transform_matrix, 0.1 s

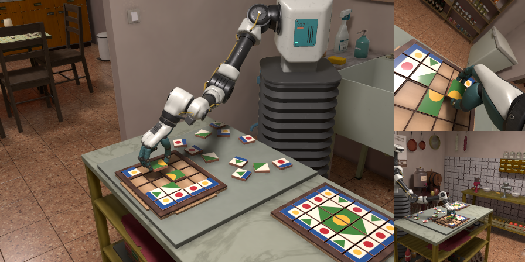R 556 -539 77, -1 0 -100, 57 -82 -1, 46, tips 14 15 125, 24 76 126, 6 77 125, -10 43 56, -22 42 51. Base. Camera 1665 -304 751, -89 -8 -45, -7 100 -3
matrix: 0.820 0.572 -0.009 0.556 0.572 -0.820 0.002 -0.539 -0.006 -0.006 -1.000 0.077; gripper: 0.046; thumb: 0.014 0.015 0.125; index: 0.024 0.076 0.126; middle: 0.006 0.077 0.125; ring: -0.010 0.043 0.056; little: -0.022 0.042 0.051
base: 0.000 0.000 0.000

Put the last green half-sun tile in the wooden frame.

matrix: 0.789 0.614 -0.001 0.580 0.614 -0.789 0.004 -0.529 0.001 -0.004 -1.000 0.070; gripper: 0.031; thumb: 0.015 0.028 0.123; index: 0.024 0.068 0.125; middle: 0.007 0.071 0.124; little: -0.021 0.042 0.051
